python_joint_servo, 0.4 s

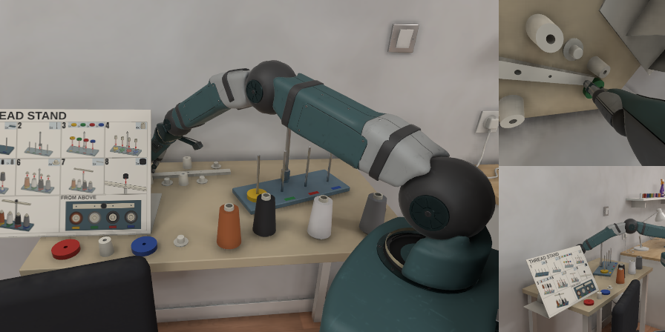R joints 8 69 53 6 -112, 881 -157 855, 68 -66 -31, 40 69 -60, 29, tips 56 104 74, 24 144 97, 4 153 102. Torso joints 580. Base. Camera 22 497 1309, 54 -72 -44, -79 -61 3
arm.servo_j([0.145, 1.197, 0.922, 0.109, -1.950])
arm.gripper.move(0.029)
arm.move_thumb(0.056, 0.104, 0.074)
arm.move_index(0.024, 0.144, 0.097)
arm.move_middle(0.004, 0.153, 0.102)
torso.move(0.580)
base.move(0.000, 0.000, 0.000)

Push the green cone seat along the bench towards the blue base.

arm.servo_j([0.169, 1.151, 1.016, 0.072, -1.956])
arm.move_index(0.029, 0.145, 0.095)
